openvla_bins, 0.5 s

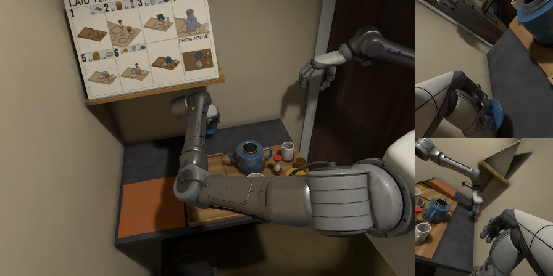R 405 -198 1098, -14 71 69, -98 -19 0, 55, tips 13 15 134, 25 86 135, 7 87 136, -11 87 131. L 7 -54 1228, -5 44 90, -87 42 -25, 15, tips 16 -36 134, 25 -66 135, 6 -67 135, -11 -47 60. Base. Camera 1744, -11 -74 -67

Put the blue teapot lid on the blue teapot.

128 128 128 128 128 128 135 128 128 128 128 128 128 128 128 128 128 128 128 168 121 68 154 137 133 0 128 126 127 128 129 128 127 129 128 128 128 128 128 128 128
